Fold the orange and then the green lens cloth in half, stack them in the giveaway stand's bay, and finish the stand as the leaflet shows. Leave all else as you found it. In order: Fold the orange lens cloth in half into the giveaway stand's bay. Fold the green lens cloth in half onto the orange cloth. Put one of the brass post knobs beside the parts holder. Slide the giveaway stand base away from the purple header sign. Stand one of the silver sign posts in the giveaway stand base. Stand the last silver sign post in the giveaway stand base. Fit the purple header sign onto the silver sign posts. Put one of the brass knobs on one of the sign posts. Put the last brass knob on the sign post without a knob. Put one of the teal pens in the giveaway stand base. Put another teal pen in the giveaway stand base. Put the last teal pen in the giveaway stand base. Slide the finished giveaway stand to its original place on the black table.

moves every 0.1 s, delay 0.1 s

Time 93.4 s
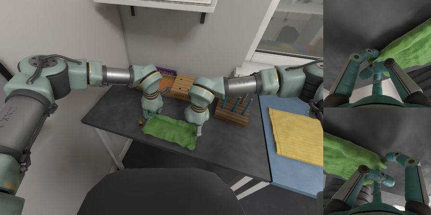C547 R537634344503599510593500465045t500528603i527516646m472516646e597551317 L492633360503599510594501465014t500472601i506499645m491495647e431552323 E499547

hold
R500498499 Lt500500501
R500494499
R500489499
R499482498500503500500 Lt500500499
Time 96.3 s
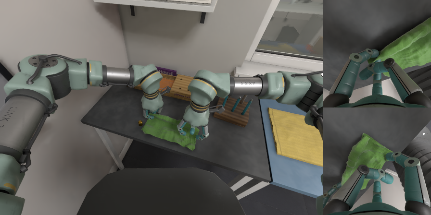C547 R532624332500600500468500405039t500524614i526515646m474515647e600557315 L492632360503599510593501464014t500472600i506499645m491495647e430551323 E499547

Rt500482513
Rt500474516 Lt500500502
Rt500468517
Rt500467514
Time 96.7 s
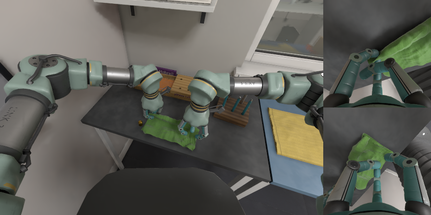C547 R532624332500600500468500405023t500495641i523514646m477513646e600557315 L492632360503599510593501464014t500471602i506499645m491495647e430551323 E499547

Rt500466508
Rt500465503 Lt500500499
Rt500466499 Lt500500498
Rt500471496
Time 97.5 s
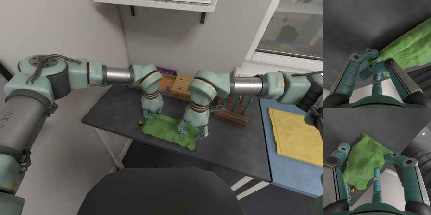C547 R532624332500600500468500405070t500425648i523514646m477513646e600557315 L492632360503599510593501464014t500471601i506499645m491495647e430551323 E499547

R499503502t500491497 Lt500500501
R499509504t500494498
R498517505 L500497496
R498523505t500499500 L500495492t500500499
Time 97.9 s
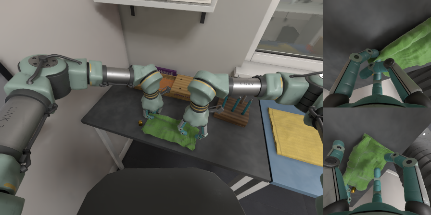C547 R532625333500600500468500405076t500415646i523514646m477513646e599557315 L492632360503599510593501464014t500472603i506499645m491495647e430551323 E499547

R498524503 L501493489t500500498
R499522501 L501492488
R499516500 L501493490
R500510500 L501494492t500500501
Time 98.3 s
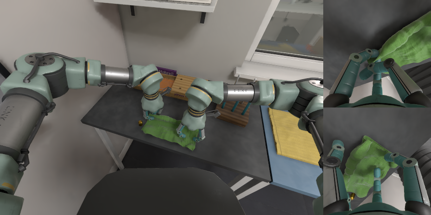C547 R532633334500600500468500405076t500415646i523514646m477513646e598562315 L492630357503599510593501464014t500471601i506499645m491495647e429550323 E499547

R500504499
Lt500500502
hold
hold
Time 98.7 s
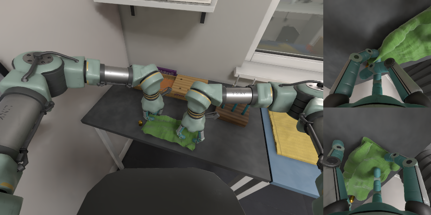C547 R532635334500600500468500405076t500415646i523514646m477513646e598564315 L493629356503599510593501464014t500471602i506499645m491495647e429549323 E499547

Rt500509501i491495502m509495501
Rt500526506i489493499m512493499 Lt500500498
Rt500537507i487493498m513493498
Rt500539503i485491495m514492495
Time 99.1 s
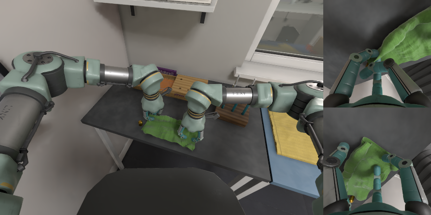C547 R532635334500600500468500405053t500431650i516509647m485508647e598564315 L493629356503599510593501464014t500471602i506499645m491495647e429549323 E499547

Rt500539497i487492495m512493495
Rt500540491 Lt500500501
Rt500537485i494497497
Rt500528489
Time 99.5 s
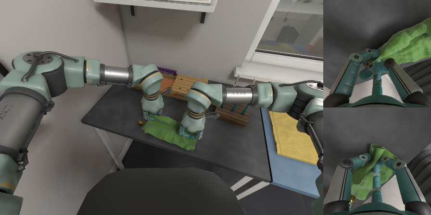C547 R532635334500600500468500405005t500481647i506501644m494501644e598564315 L493629356503599510593501464014t500471601i506499645m491495647e429549323 E499547

Rt500520493 Lt500500501
Rt500515496
Rt500512496
Lt500500499
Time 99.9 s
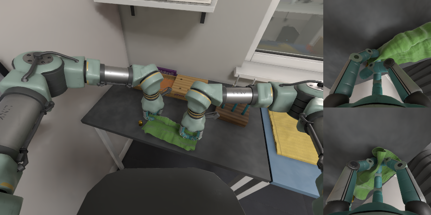C547 R532635334500600500468500405001t500493645i506507645m494507645e598564315 L493629356503599510593501464014t500471603i506499645m491495647e429549323 E499547

Lt500501498
hold
R500499499 L499498499
R500497498 L499497498
R500492497 L499494496t500499501
R499487495501500499500 L499490494t500499502
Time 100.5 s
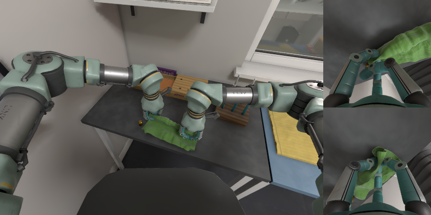C547 R532635334500600500468500405001t500493645i506508645m494507645e598564315 L493629356503599510593501464013t500472601i506499645m491495647e429549323 E499547

R499482492503500499500 L498487491
R498480488507501498500 L497484488
R498479485512501496500 L496482485
R498478483516501494500 L496481482t500500499
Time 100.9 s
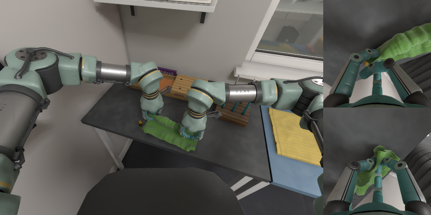C547 R531630331501600504468505405001t500493645i506508645m494507645e599561315 L492625353503599510593501464014t500471603i506499645m491495647e427547322 E499547

R498478483517500494500 L496481481t500501498
R498479483517500494500 L495482481499500500500
R499482484513500495500 L495484483497501500500
R499484486509500496500 L496485485496502501500
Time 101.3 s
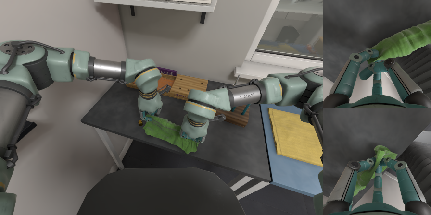C547 R531623327508597523468524408001t500493645i506508645m494507645e596555317 L491619347503599510593501464013t500472601i506499645m491495647e424543322 E499547

R500487488505500498500 L497488487494502501500t500500501
R499489489 L498490489493502502500t500499502
R499491491 L498492491494502502500
R499493493 L499494493495502502500
